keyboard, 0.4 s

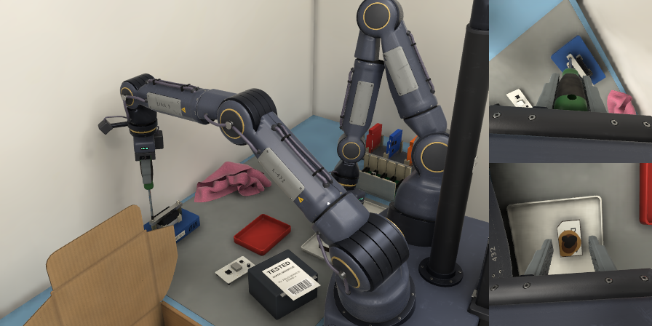R 184 891 1131, -20 95 -23, -76 0 65, 50. L -276 721 1161, -7 100 1, -19 -3 98, 31. Base. Camera 939, -2 52 86, 100 5 0

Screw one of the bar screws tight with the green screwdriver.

L> r7 i1 q18 l1 x31
